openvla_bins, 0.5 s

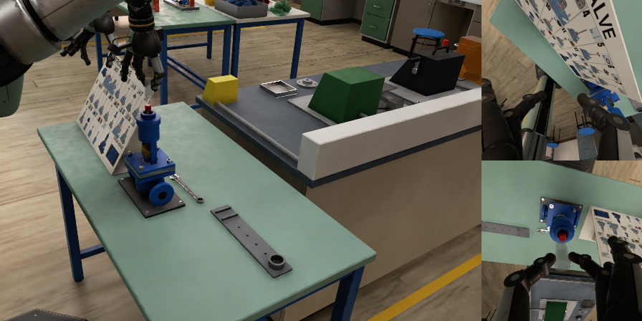R -236 -201 1166, 0 80 60, -75 -40 53, 19, tips 0 -18 144, 23 78 145, 0 18 146, -23 78 145. L -439 -306 1389, -11 96 27, 98 15 -13, 50, tips 0 34 145, 23 -103 129, 0 -33 147, -23 -103 129. Base. Camera 778, 7 -86 -50

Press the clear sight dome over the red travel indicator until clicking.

125 132 129 128 128 129 7 128 128 128 128 128 128 128 128 128 128 128 128 128 128 128 128 128 128 99 128 128 128 128 128 128 128 128 128 128 128 128 128 128 128
